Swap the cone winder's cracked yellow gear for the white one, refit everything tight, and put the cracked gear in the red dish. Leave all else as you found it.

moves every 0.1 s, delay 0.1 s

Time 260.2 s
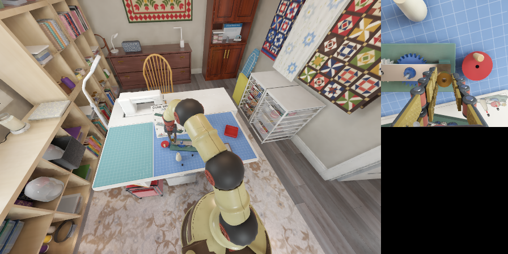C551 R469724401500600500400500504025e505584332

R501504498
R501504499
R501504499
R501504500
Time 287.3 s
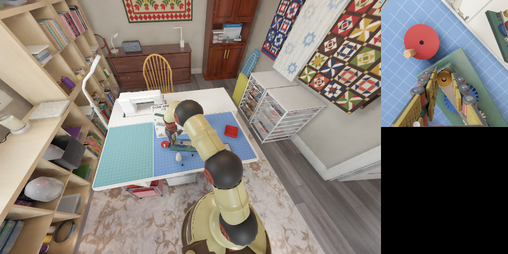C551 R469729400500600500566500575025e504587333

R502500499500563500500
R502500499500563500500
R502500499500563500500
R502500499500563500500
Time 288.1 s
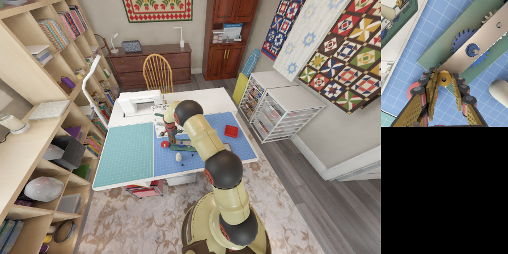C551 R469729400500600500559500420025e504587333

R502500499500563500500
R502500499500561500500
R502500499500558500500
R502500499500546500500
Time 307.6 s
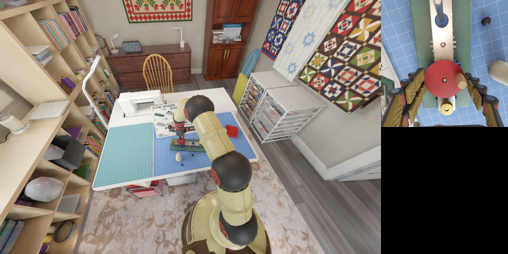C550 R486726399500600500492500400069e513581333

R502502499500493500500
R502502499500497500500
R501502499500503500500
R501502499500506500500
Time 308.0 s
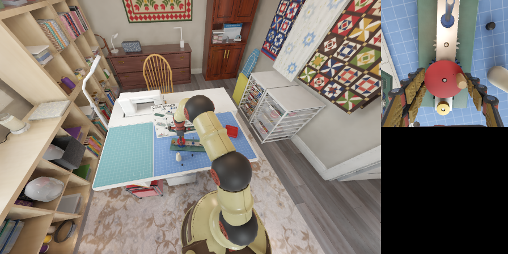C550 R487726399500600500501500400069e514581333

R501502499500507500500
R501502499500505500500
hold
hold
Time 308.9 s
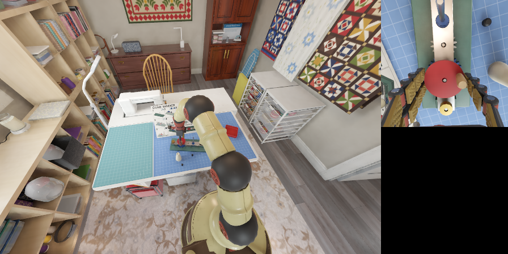C550 R486726400500600500492500400069e513581333

R501509499
R501501500
R501501499
hold
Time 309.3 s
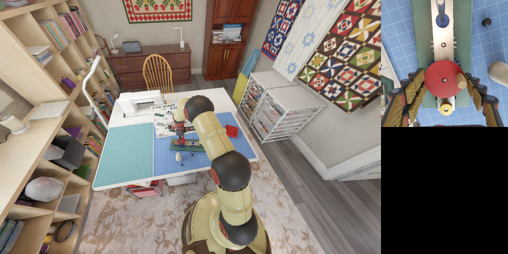C550 R486726400500600499492500400069e513582333

hold
hold
hold
hold
R501501499500496500500
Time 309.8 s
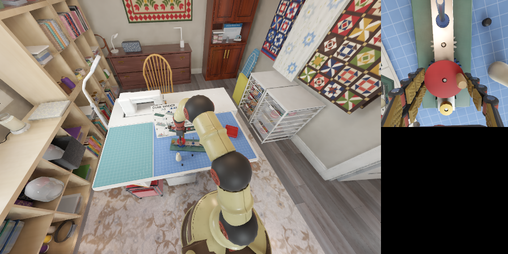C550 R487726399500600500492500400069e513581333

R501501499500491500500
R501502499500489500500
R501502499500488500500
R502502499500488500500
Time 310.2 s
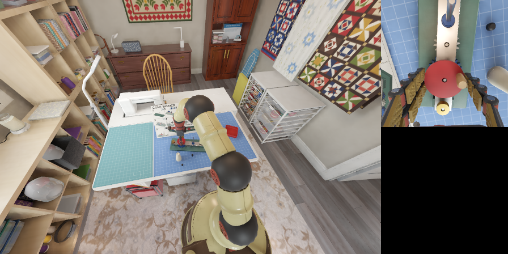C550 R486726399500600500504500400069e513581333

R502502499500487500500
R502502499500488500500
R501502499500488500500
R501503499500488500500
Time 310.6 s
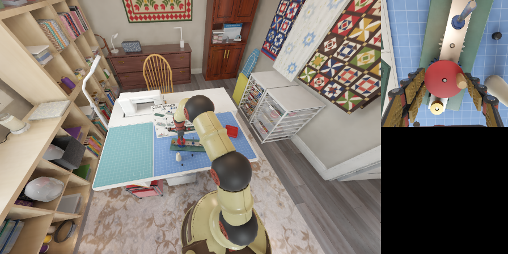C550 R487726399500600500521500402069e513581333

R501502499500487500500
R502502499500487500500
R502502499500488500500
R502502499500488500500
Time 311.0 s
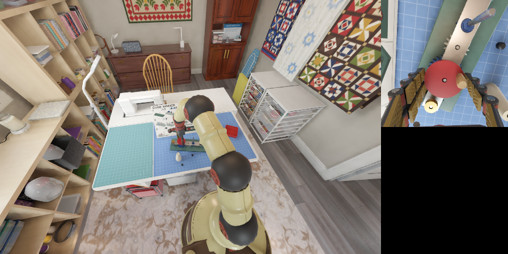C550 R487726399500600500538500408069e513581333

R501502499500488500500
R501502499500488500500
R501502499500488500500
R501502499500487500500
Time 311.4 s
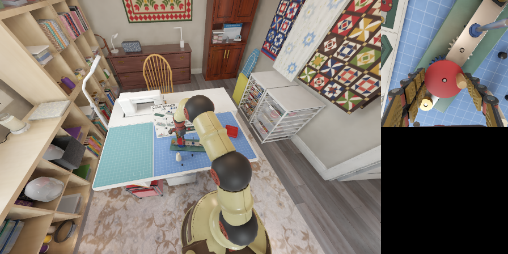C550 R487726399500600500553500415069e513581333

R501502499500487500500
R501502499500488500500
R502502499500488500500
R502502499500488500500
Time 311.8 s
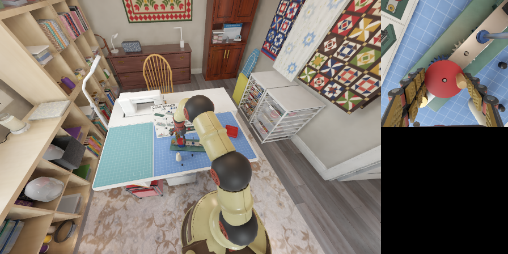C550 R486726399500600500567500426069e513581333

R502502499500488500500
R501502499500487500500
R501502499500487500500
R501502499500488500500
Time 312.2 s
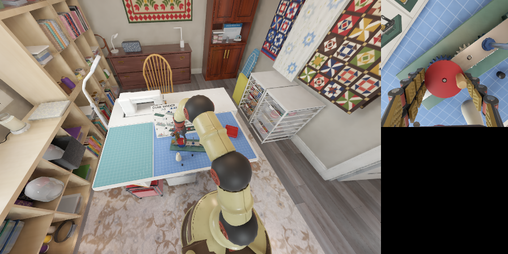C550 R487726399500600500579500439069e513581333

R501502499500488500500
R501502499500492500500
hold
hold
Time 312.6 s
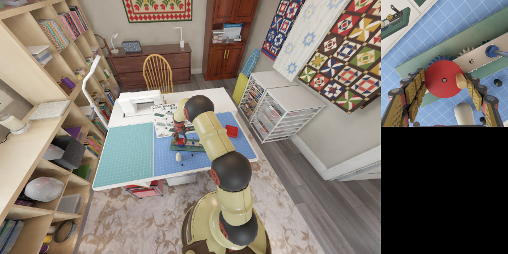C550 R486726399500600500587500450069e513581333

R502503499
R502504499
R502506499
R502507499
R502508499
R502509499
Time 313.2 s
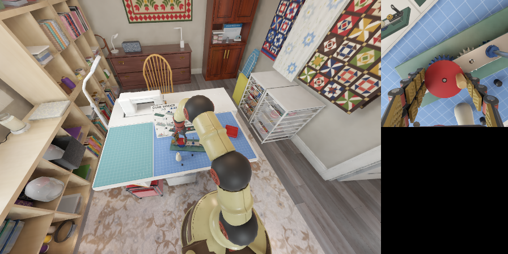C550 R486726400500600500587500450069e513582333

R501501500
hold
R501501499
hold
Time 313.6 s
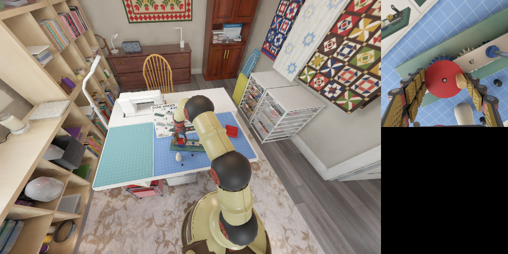C550 R486726400500600499587499450069e513582333

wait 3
R502502499
hold
R502503499
hold
R502504499
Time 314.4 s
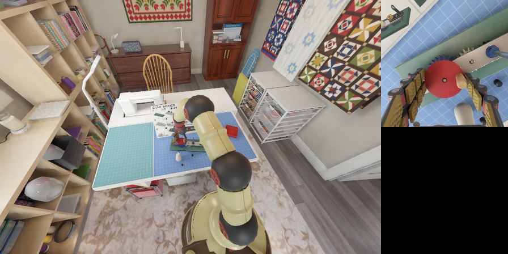C550 R487726400500600500587500450069e513581333

hold
R501504499
hold
R502504500
R503503499
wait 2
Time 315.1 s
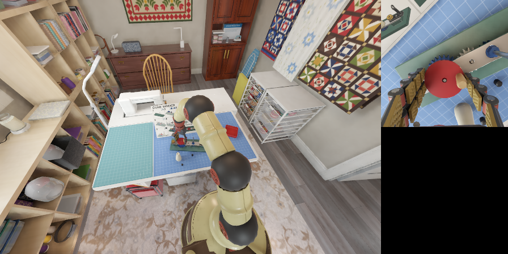C550 R487726400500600500587500450069e513581333

R502504498
R502504497
R501503497
R501503498500499500500
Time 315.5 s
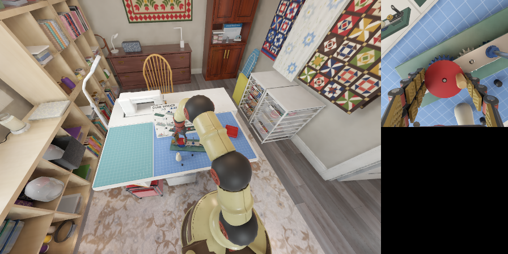C550 R487726400500600500587500450069e514581333

R500504498
R499504498500500500500
R499503499
R500503500
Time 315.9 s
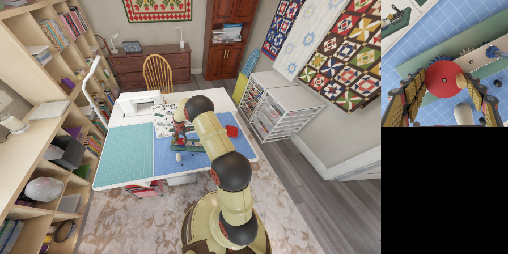C550 R486726399500600500587500451069e513581333

R500504501
R501503502
hold
R502503502
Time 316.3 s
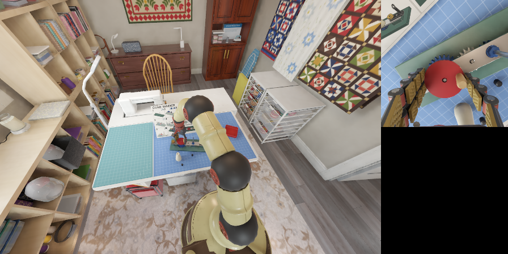C550 R486726400501600500587499451069e513582333

R502503503
R503503503
R503503502
R504503501
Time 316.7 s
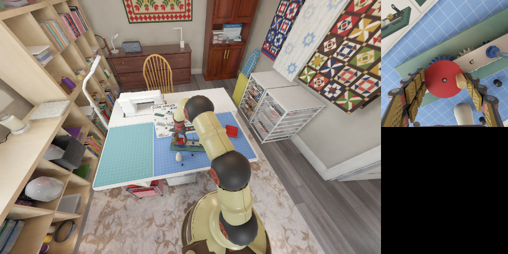C550 R487726400500600499587499451069e513582334

R503502500
R503502499
R502503497
R501503497
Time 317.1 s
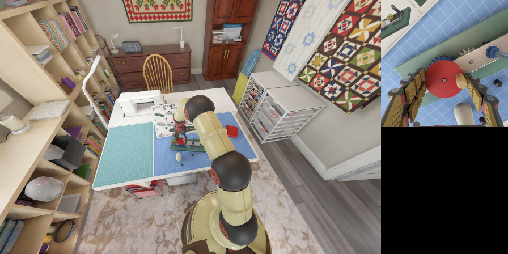C550 R487726400500600500587500451069e514581333

R501503496
R500503496
hold
R501503497
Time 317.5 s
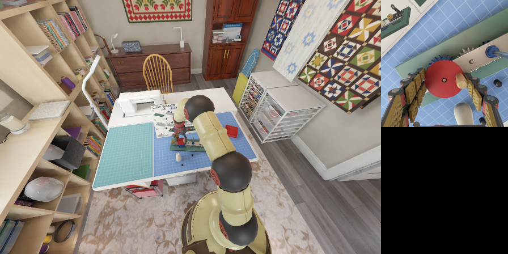C550 R486726399500600500587500451069e513581332

hold
R501504497
R501504496
R500504496
R499504495
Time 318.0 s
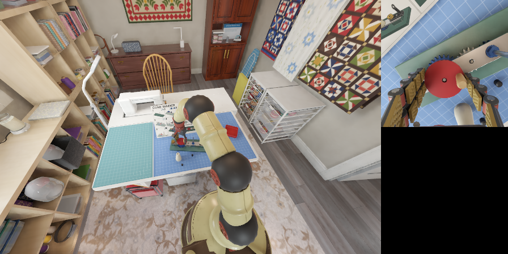C550 R486726399500600501587500451069e513581332

hold
R498504495
R501500499500500500500
hold
hold
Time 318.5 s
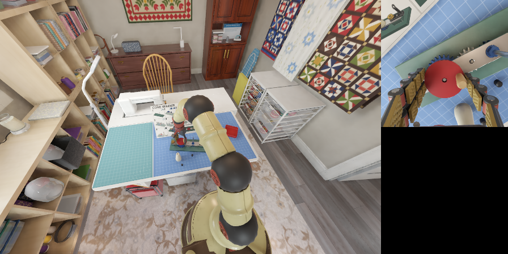C551 R486726399501600501587500451069e512581331

hold
hold
R500501499
R500502499
R500504499
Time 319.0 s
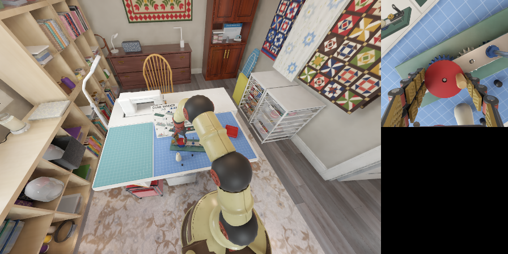C550 R486726399501600501587500451069e513581332

R500506499
R500508499
R501501500
hold
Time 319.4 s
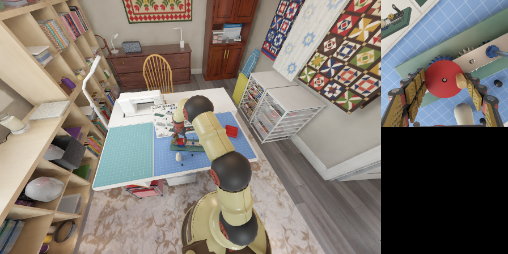C550 R486726400501600501587500451069e512581333

R501501499
hold
hold
hold
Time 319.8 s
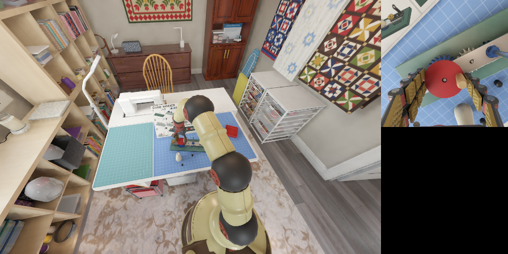C550 R486726399501600501587500451069e513581332

hold
R501501499500496500500
R501501499500492500500
R501502499500489500500
R501502499500488500500
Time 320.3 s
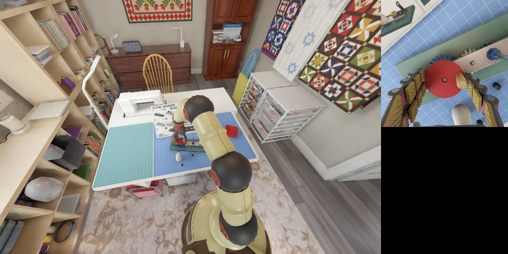C550 R486726399501600501590500457069e513581332

R501502499500487500500
R501502499500487500500
R501501499500488500500
R501502499500488500500
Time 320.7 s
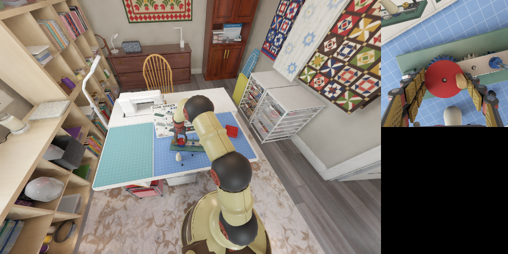C550 R486726399501600501597500474069e513581332

R501502499500487500500
R501501499500487500500
R501501499500488500500
R501502499500488500500
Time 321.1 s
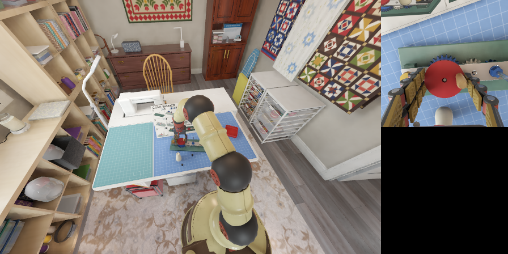C550 R486726399501600502600499491069e513581332

R501502499500488500500
R501502499500487500500
R501501499500487500500
R501502499499488500500
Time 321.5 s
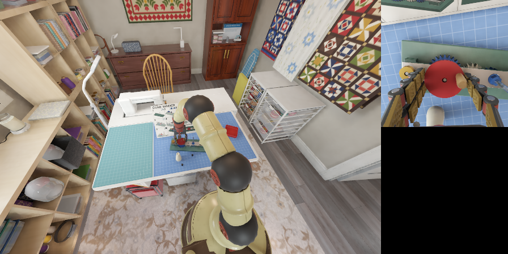C550 R486726399501600502600499509069e513581332

R501502499499488500500
R501501499500488500500
R501502499500487500500
R501501499500488500500
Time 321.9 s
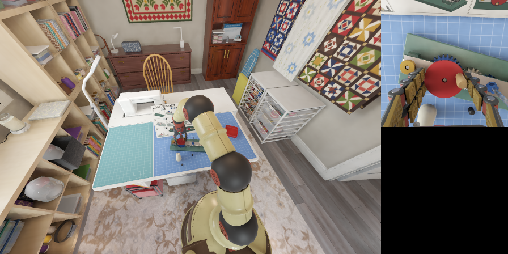C550 R486726399501600501597499525069e513581332

R501501499500488500500
R501501499500488500500
R501501499500487500500
R501501499500488500500
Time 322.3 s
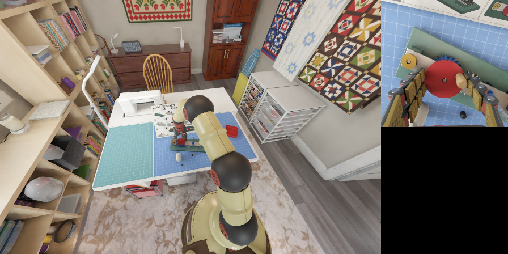C551 R486727399501600501591499542069e513581332

R501502499500488500500
R501502499500488500500
R501502499500491500500
hold
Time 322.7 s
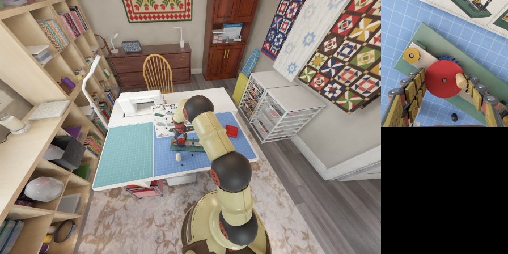C550 R486727399501600502582498557069e513581332

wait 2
R501502499
R501504499
R501505499
R501505499
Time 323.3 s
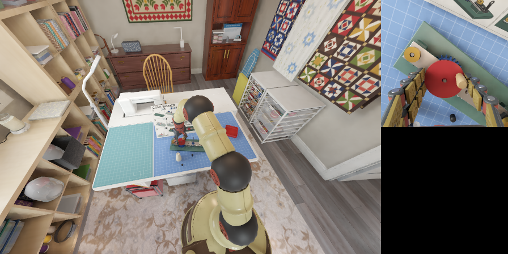C550 R486727399501600502581498558069e513581332

R501503499
R501503499
hold
hold
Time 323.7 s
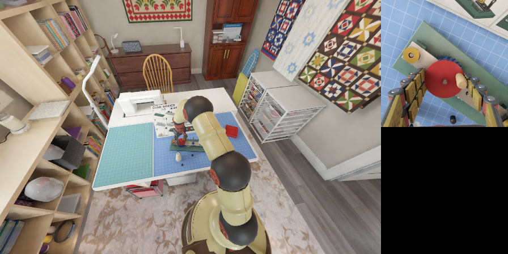C550 R486729399501600502581498558069e513582333

R501500499
hold
hold
hold
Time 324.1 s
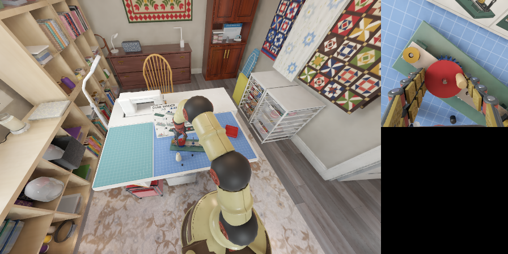C551 R486728399501600502581498558069e513582332

R501500499500500500514
R501500499500500500513
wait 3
R501500500
hold
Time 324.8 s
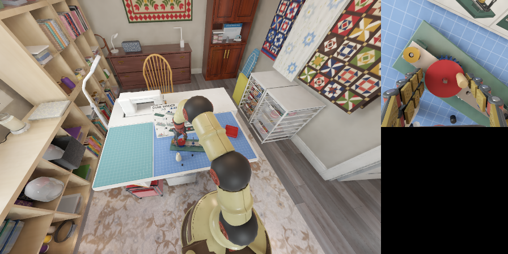C550 R486728399501600501581498558081e513582333

hold
R501499499
R501492499500500501500
R501485498500502501500
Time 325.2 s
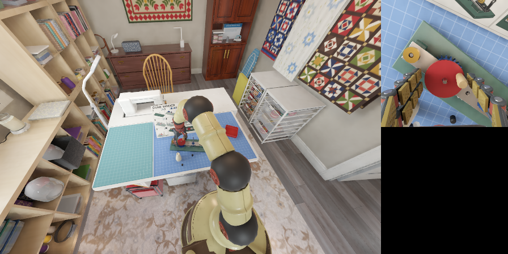C551 R486728399501600501581498558082e513582332

R501481495500510501500
R500482489500520500500
R499483483499532500500
R498485479499541501500
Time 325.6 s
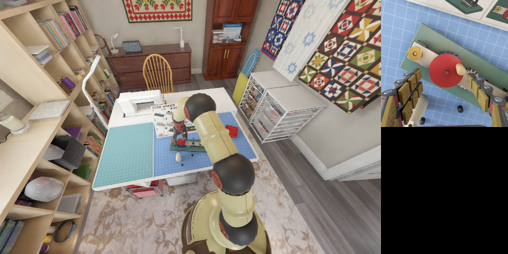C550 R486721396500600502591499541082e514577329

R498488477500546501500
R498490476500548500500
R497492475499548500500
R497493475499548501500
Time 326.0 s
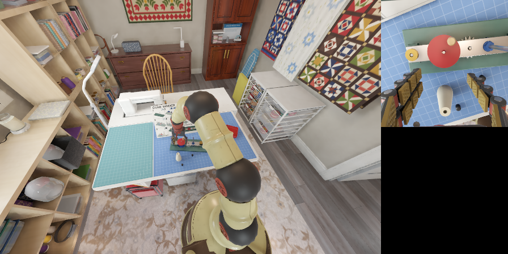C550 R484715387500600501597500477082e514570323

R498495475499549501500
R498495475499549501500
R498497475499549501500
R497499476499548500500
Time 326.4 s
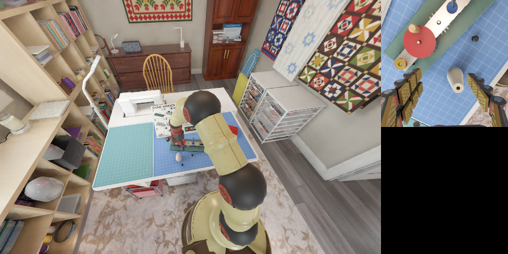C550 R483713377500600500560500420082e514566317

R497502477499546500500
R497505480500541500500
R500508484500529501500
R500509490499517501500
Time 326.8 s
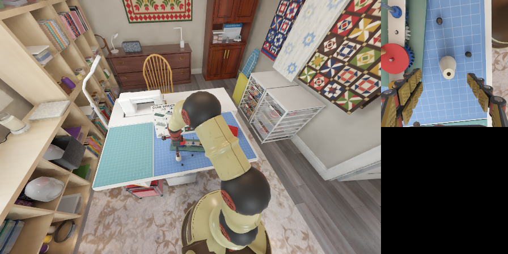C550 R481714369500600500503500400082e513563313

R501506496499508500500
R501503499
hold
hold
